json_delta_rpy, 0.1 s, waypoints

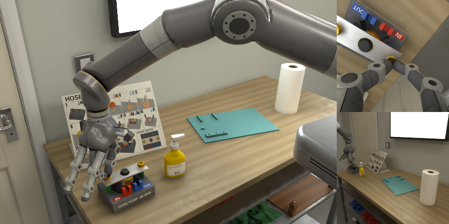R 453 560 956, 0 0 -100, -62 79 0, 0, tips 0 -13 176, 30 124 157, 0 10 179, -30 125 157. Base. Camera -307 716 1535, 80 -38 -46, -44 -90 -1

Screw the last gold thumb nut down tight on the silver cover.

{"arm": {"position": {"x": 1.5, "y": 0.4, "z": -1.3}, "rotation": {"roll": 0.0, "pitch": 0.0, "yaw": -26.0}, "thumb": {"thumb_x": 0.0, "thumb_y": 11.0, "thumb_z": -5.0}, "index": {"index_x": 0.0, "index_y": -7.0, "index_z": 6.0}, "middle": {"middle_x": 0.0, "middle_y": -19.0, "middle_z": -9.0}, "ring": {"ring_x": 0.0, "ring_y": -6.0, "ring_z": 6.0}}}
